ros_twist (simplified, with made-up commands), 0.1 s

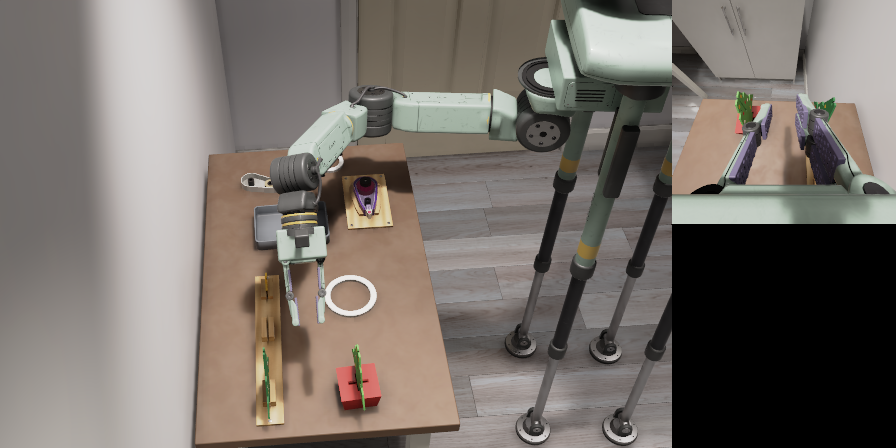R 681 512 982, -13 77 -62, 99 16 0, 30. Base. Camera 565 1381 2108, 5 -69 -72, -100 -6 -2

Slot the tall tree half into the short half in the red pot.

twist: {linear: {x: 0.187, y: 0.036, z: -0.022}, angular: {x: 0.00, y: 0.00, z: 0.00}}
gripper: {position: 0.030}
cmd_vel: {linear: {x: 0.000, y: 0.000}, angular: {z: 0.00}}
